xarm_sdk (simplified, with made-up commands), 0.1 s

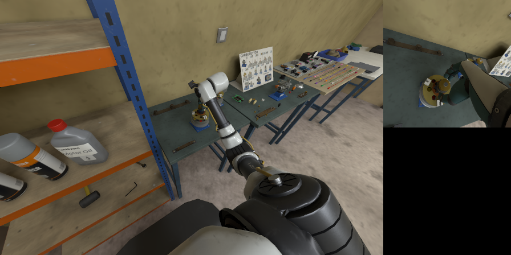R 544 -407 159, 5 11 -99, 89 -45 -1, 45, tips 15 15 125, 23 75 125, 6 75 125, -10 40 66, -21 39 60. Base. Head -31 46. Camera 74 -47 611, 57 -36 -73, -52 -85 1
arm.set_servo_cartesian([544.2, -407.4, 158.8, -179.5, -7.0, 63.0])
arm.set_gripper_position(395)
arm.move_thumb(15.4, 15.3, 124.6)
arm.move_index(23.5, 74.7, 125.5)
arm.move_middle(6.2, 75.2, 125.4)
arm.move_ring(-9.9, 40.3, 65.8)
arm.move_little(-21.3, 38.9, 59.7)
base.move(0.0, 0.0, 0.0)
head.move(-31.4, 45.7)

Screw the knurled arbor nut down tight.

arm.set_servo_cartesian([544.4, -407.4, 160.0, -179.3, -6.6, 88.3])
arm.set_gripper_position(330)
arm.move_thumb(15.3, 19.2, 124.2)
arm.move_index(23.4, 72.0, 125.0)
arm.move_middle(6.2, 72.3, 124.9)
arm.move_ring(-9.9, 40.3, 65.7)
arm.move_little(-20.6, 39.0, 58.9)
base.move(-0.1, 0.1, 0.0)
